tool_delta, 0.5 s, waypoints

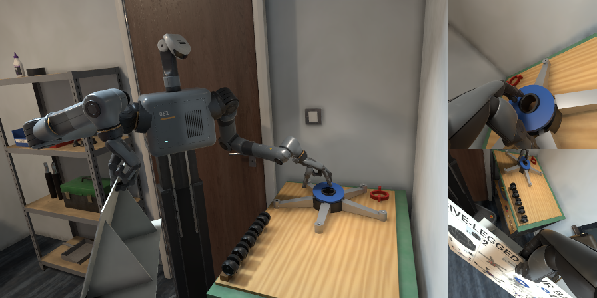R -330 310 828, -49 87 -8, 85 50 15, 0, tips 17 40 123, 24 53 124, 6 53 124, -14 43 56. L 366 603 1360, 4 100 0, -100 4 2, 96, tips 17 12 122, 29 -105 124, 6 -104 125, -13 -40 66. Base. Camera 1545, -3 28 96, 99 10 0

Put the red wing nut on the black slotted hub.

R500500499500500500500t508540477i498473484m500485491r500500500 L503489500499499481500t500502500i500499500m500497500r500500499 B500500500
